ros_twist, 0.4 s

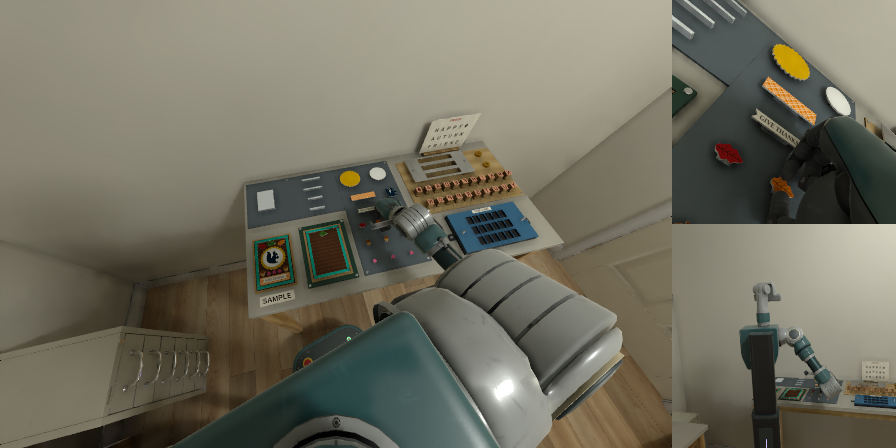R 379 -342 6, 5 -1 -100, 96 -26 6, 4, tips 18 32 106, 18 58 108, 7 43 72, -10 40 64, -21 39 58. Base. Head -28 60. Camera 109 -35 667, 44 -23 -87, -46 -89 0

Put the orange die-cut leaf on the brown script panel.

twist: {linear: {x: 0.002, y: 0.000, z: 0.012}, angular: {x: 0.00, y: 0.00, z: 0.00}}
gripper: {position: 0.001}
thumb: {thumb_x: 0.000, thumb_y: 0.000, thumb_z: 0.000}
index: {index_x: 0.000, index_y: 0.000, index_z: 0.000}
middle: {middle_x: 0.000, middle_y: 0.000, middle_z: -0.010}
ring: {ring_x: 0.000, ring_y: 0.002, ring_z: -0.006}
little: {little_x: 0.001, little_y: 0.003, little_z: -0.006}
cmd_vel: {linear: {x: 0.000, y: 0.000}, angular: {z: 0.000}}
head: {pan: 0.00, tilt: 0.00}
